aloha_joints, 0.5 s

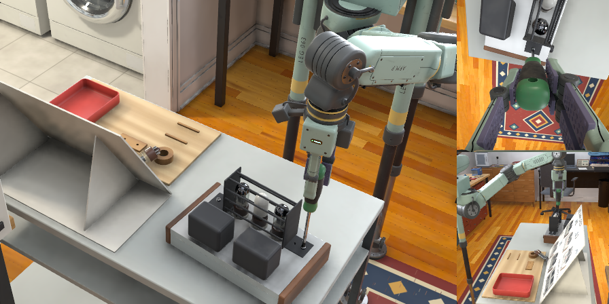R joints -53 115 76 72 69 110 59, 763 123 223, 0 0 -100, -100 -9 0, 31. Torso joints 607. Base. Camera 1631 356 1037, -69 -32 -65, -45 89 4
[-0.929, 2.003, 1.325, 1.257, 1.210, 1.914, 1.032, 0.26, 0.607, 0.000, 0.000, 0.000]

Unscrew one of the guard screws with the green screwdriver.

[-0.942, 2.084, 1.440, 1.249, 1.108, 1.835, -0.099, 0.16, 0.608, 0.000, 0.000, 0.000]
